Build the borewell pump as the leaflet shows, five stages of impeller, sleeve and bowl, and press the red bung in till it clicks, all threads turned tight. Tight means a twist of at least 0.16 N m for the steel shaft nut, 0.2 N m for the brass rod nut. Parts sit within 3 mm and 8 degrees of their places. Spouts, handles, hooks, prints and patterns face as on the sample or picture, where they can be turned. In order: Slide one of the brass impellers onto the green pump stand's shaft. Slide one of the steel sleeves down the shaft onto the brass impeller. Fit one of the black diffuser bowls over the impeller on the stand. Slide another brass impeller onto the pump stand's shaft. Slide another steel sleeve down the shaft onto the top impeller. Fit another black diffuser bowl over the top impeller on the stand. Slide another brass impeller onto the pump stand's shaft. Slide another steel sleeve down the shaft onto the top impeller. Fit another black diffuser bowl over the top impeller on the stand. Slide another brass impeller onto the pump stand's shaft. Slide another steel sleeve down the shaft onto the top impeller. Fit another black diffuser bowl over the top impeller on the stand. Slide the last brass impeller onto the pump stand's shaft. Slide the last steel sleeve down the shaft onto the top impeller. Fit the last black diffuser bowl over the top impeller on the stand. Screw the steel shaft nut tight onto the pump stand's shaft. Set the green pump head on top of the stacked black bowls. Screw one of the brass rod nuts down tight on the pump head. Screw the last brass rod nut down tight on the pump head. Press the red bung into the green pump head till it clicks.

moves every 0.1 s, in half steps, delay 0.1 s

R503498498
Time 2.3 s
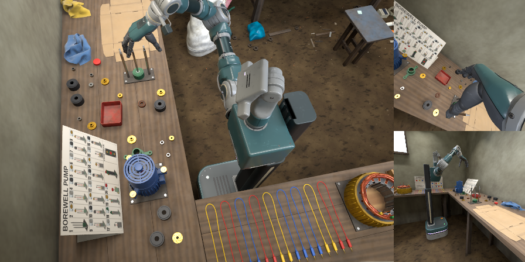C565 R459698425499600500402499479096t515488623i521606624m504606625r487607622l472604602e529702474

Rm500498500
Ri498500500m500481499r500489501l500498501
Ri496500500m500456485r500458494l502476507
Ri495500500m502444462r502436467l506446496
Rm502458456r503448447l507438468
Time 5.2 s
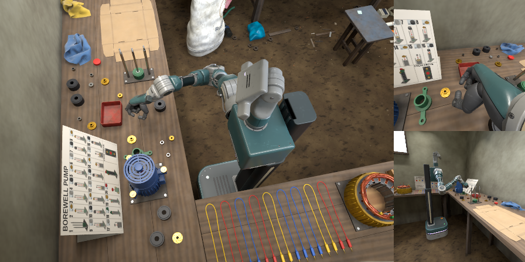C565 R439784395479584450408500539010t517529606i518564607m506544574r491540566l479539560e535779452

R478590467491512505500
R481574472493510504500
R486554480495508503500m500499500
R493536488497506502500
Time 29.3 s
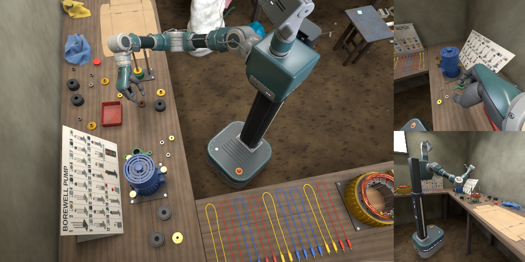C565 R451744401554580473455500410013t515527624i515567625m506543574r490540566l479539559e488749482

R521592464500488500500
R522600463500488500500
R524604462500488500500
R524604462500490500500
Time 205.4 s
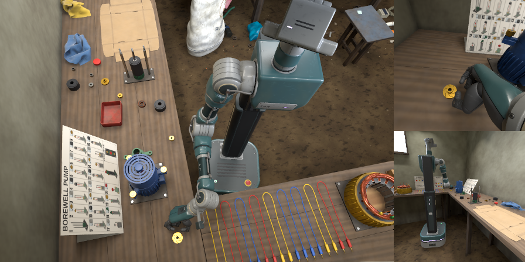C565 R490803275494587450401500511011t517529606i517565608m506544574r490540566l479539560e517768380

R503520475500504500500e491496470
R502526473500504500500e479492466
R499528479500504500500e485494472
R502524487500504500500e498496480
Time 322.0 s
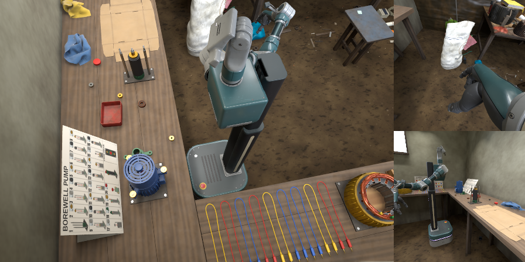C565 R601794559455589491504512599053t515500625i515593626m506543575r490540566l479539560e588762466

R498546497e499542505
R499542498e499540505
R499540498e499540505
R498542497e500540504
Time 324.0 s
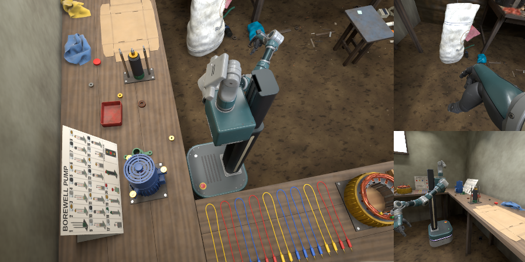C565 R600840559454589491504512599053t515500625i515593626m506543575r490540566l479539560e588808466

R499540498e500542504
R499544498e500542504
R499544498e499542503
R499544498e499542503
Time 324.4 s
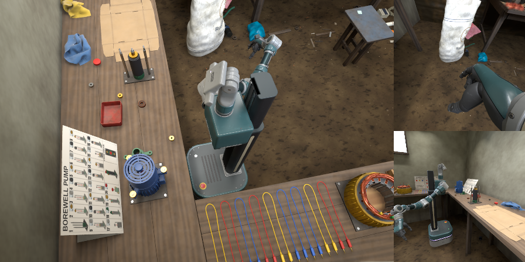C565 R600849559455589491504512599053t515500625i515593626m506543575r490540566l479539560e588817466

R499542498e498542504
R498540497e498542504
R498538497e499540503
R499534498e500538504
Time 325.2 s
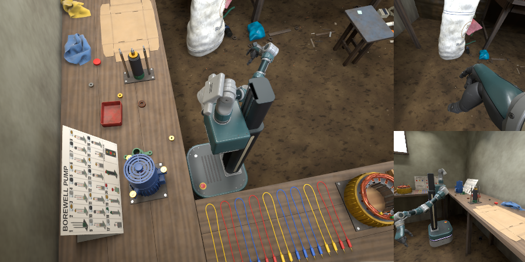C565 R600863559455589491504512599053t515500625i515593626m506543575r490540566l479539560e588832466

hold
hold
hold
R499506498e499506503
R499512498e499512503
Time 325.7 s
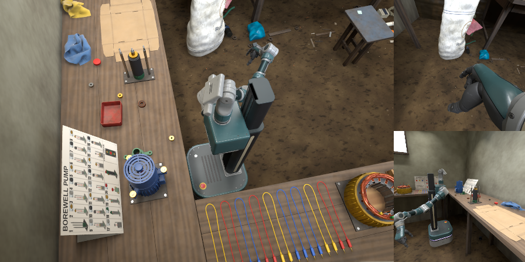C565 R600863559455589491504512599053t515500625i515593626m506543575r490540566l479539560e588833466

R499520498e499520503
R499524498e499524503
R499532498e499532503
R499538498e499538503
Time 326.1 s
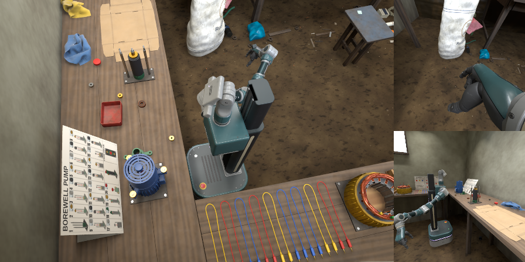C565 R601868559455589491504512599053t515500625i515593626m506543575r490540566l479539560e588838466

R499544498e498544504
R499550498e498546504
R497552499e497546502
R497550499e497544502
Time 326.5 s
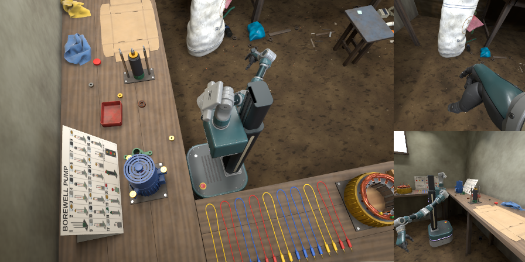C565 R601878559455589491504512599053t515500625i515593626m506543575r490540566l479539560e588847466

R499544498e499542503
R499540498e499542503
R499540498e499542503
R499540498e499542503
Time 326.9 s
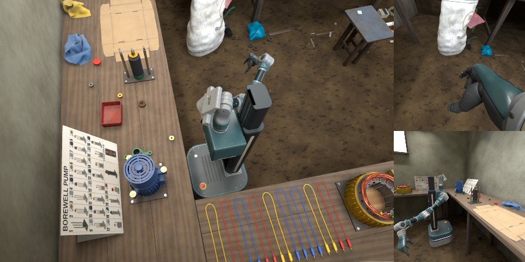C565 R600887559455589491504512599053t515500625i515593626m506543575r490540566l479539560e588857466

R499542498e499542503
R499540498e499542503
R499542498e499542503
R499542498e499542503
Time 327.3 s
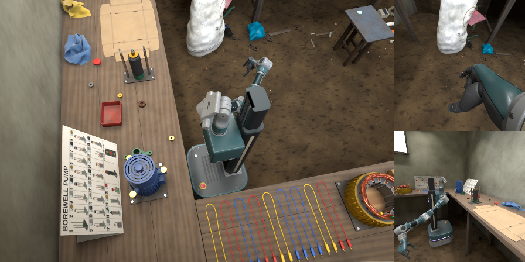C565 R600896559455589491504512599053t515500625i515593626m506543575r490540566l479539560e588866466

R499540498e499542503
R499542498e499542503
R499542498e499542503
R499542498e499542503
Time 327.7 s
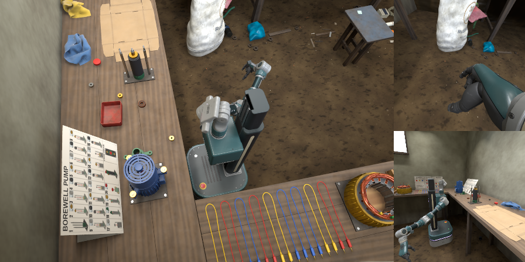C565 R600905559455589491504512599053t515500625i515593626m506543575r490540566l479539560e588875466

R499540498e499542503
R499540498e499542503
R500542500e499542503
R500542500e499542503
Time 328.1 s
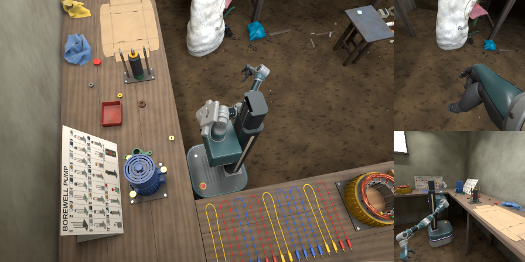C565 R600914559454589491504512599053t515500625i515593626m506543575r490540566l479539560e588883466

R499540498e499542503
R499542498e499542503
R499542498e499542503
R499540498e499542503
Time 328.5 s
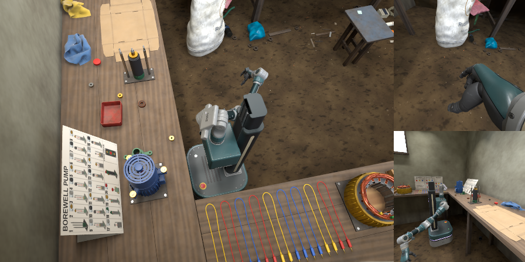C565 R600924559454589491504512599053t515500625i515593626m506543575r490540566l479539560e588892466

R499540498e499542503
R500544500e499542503
R500544500e499542503
R499538498e499542503
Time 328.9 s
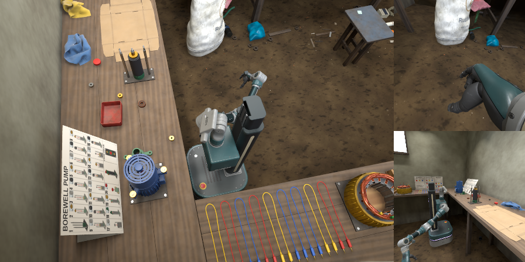C565 R600933559454589491504512599053t515500625i515593626m506543575r490540566l479539560e588901466

R499538498e499542503
R499542498e499542503
R500542500e499542503
R497542499e499542503
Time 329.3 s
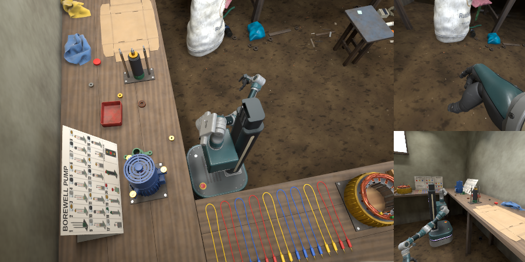C565 R600941558454589491504512599053t515500625i515593626m506543575r490540566l479539560e588910466

R499538498e501540502
R499538498e501540502
R500538500e499542503
R500542500e499544503
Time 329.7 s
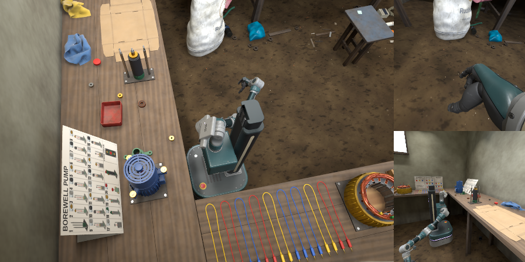C565 R600950558455589491504512599053t515500625i515593626m506543575r490540566l479539560e588919466

R500538500e501544502
R499532498e501542502
R499524498e501532502
R499518498e499520503
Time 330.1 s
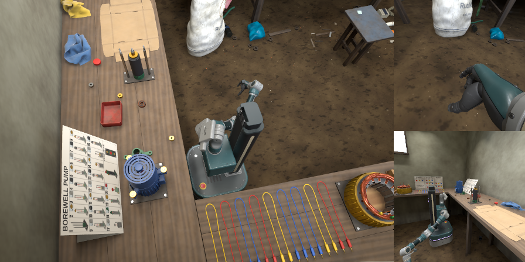C565 R600957559455589491504512599053t515500625i515593626m506543575r490540566l479539560e588927466

R500512500e499512503
hold
hold
hold
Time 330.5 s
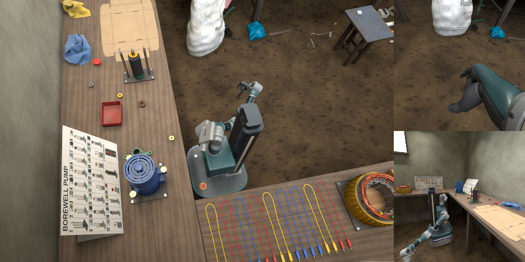C565 R600960559454589491504512599053t515500625i515593626m506543575r490540566l479539560e588929467

hold
R493498497499498498500
R486496492500494496500
R474494488498490492500
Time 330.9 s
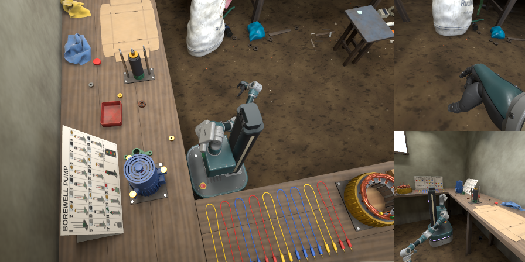C565 R599959558456589490503512599053t515500625i515593626m506543575r490540566l479539560e588929466

R465494481497486490500
R453492477496480486500
R445488470496474481500
R438486470497472479500
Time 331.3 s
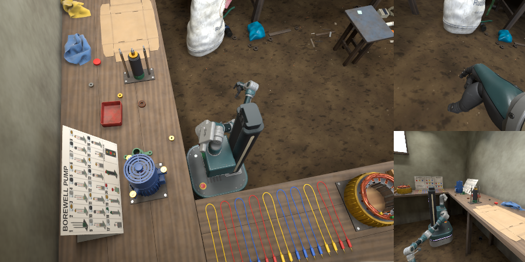C565 R591958553467593483490515598053t515500625i515593626m506543575r490540566l479539560e588931463

R435488466497472479500
R434488467498472480500
R434486467498470480500
R435486466499470479500e496508493
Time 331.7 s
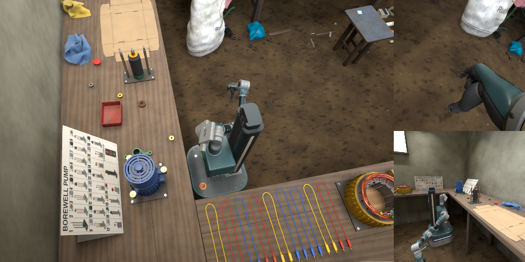C565 R578955546486596476473520594053t515500625i515593626m506543575r490540566l479539560e589932459

R434488465499470479500
R433488466502470480500
R434488465502470480500
R436488464502470480500
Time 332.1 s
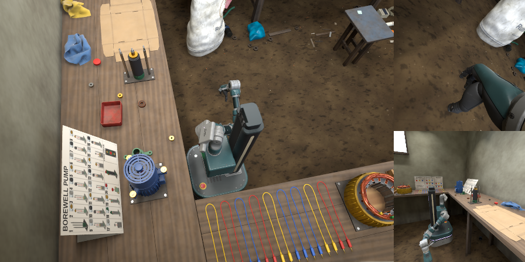C565 R565953539506597476457524587053t515500625i515593626m506543575r490540566l479539560e589933458

R436488464503470482500
R434488465505470481500
R434488465506470480500
R434488465508470481500
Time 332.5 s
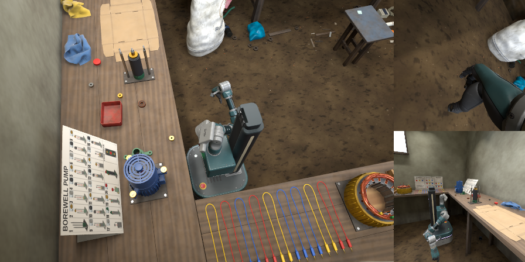C565 R552950532525595483443528577053t515500625i515593626m506543575r490540566l479539560e589933458

R436488464508468481500
R436488464508468481500e495498515
R435490462509468483500
R435490462510470485500
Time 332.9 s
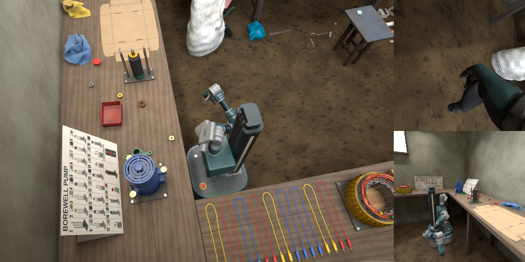C565 R540948525540592496431533564053t515500625i515593626m506543575r490540566l479539560e589932461

R438490463510470485500
R440488462510468485500
R442490462510470485500
R451492469511474487500
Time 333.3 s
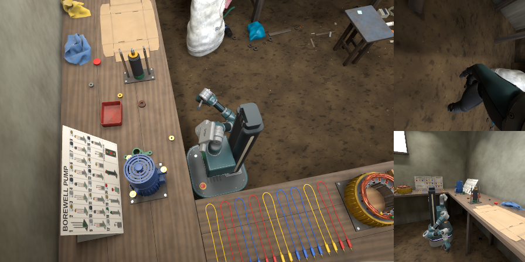C565 R527946518549586513422537551053t515500625i515593626m506543575r490540566l479539560e587930466

R459494475508478490500
R471494483506484494500
R481496488502492496500
R492498495502496499500
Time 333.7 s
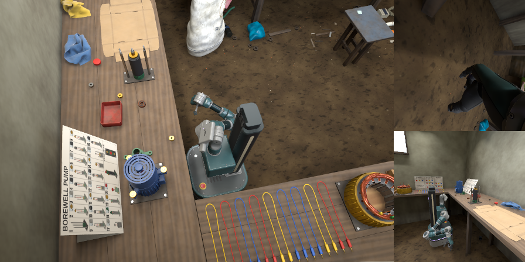C565 R521944515551583523419539543053t515500625i515593626m506543575r490540566l479539560e586928471

hold
R500500500500500500500
hold
hold
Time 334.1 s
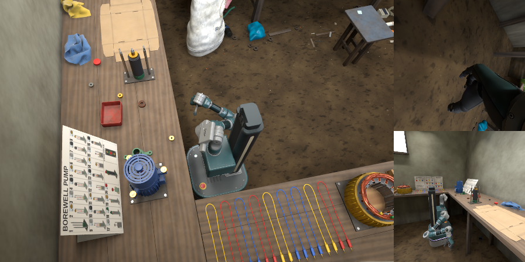C565 R521944515551583523418539543053t515500625i515593626m506543575r490540566l479539560e586928471

B497501505
B492502513
B486504524
B481506534
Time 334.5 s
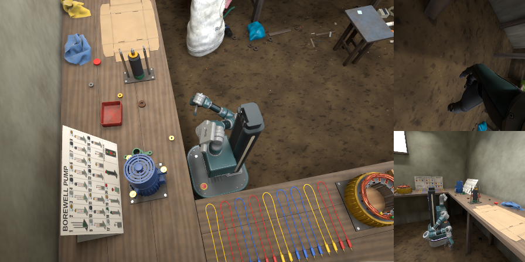C565 R520945514551583525417539540053t515500625i515593626m506543575r490540566l479539560e586928472

B476508543
B470509551
B465509559
B461510566
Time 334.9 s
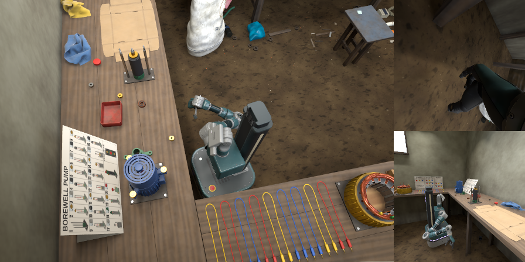C565 R515944507547583532412539528053t515500625i515593626m506543575r490540566l479539560e587928476

B459511572
B456512577
B453512581
B451512583
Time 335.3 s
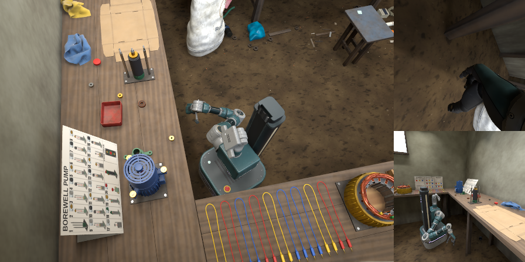C565 R510944497539583541408539508053t515500625i515593626m506543575r490540566l479539560e587928482

B451512585
B451512585
B451512585
B452512582
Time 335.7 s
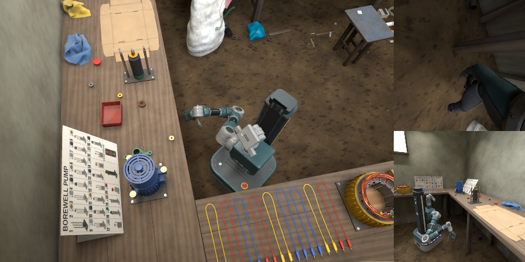C565 R508944485527583549409539485053t515500625i515593626m506543575r490540566l479539560e586928488

B454511579
B457511575
B460510570
B464510563
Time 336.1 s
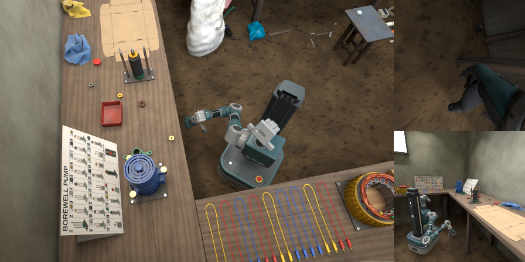C565 R508944473516583554414539466053t515500625i515593626m506543575r490540566l479539560e583928494

B468509556
B473508548
B478507539
B483505529
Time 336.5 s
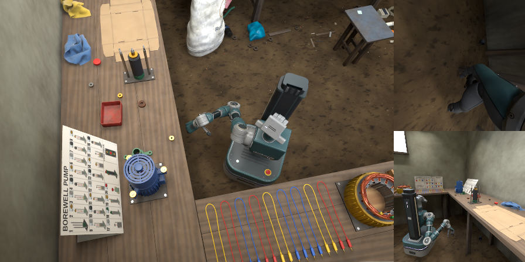C565 R509945466508583556420539454053t515500625i515593626m506543575r490540566l479539560e580928497

B488504519
B494502510
B501498502
B509490498
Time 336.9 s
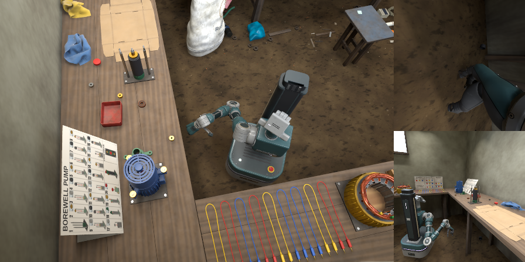C565 R509944464506583556422539451053t515500625i515593626m506543575r490540566l479539560e580928498

B516481497
B523472497
B529464497
B534457495
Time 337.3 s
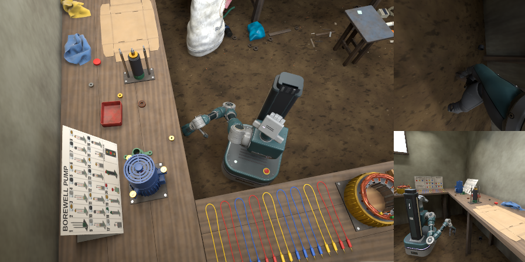C565 R497944461506583556421539452053t515500625i515593626m506543575r490540566l479539560e568928494

B538452494
R502498499 B541449494
B543447494
B544446494
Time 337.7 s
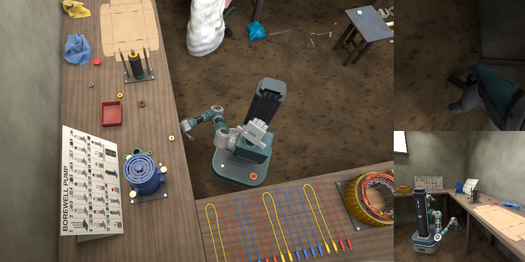C565 R473944453507583556421539453053t515500625i515593626m506543575r490540566l479539560e544928485

B543446493
B541449494
B538453494
B533459495
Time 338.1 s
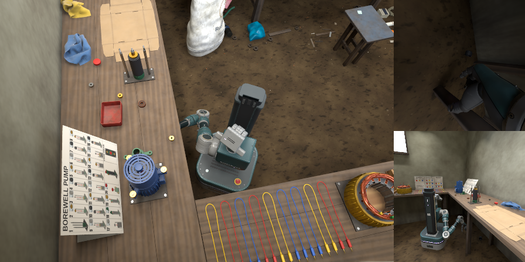C565 R448944446509583556420539455053t515500625i515593626m506543575r490540566l479539560e519928477

B528465495
B522473497
B515481498
B508491499
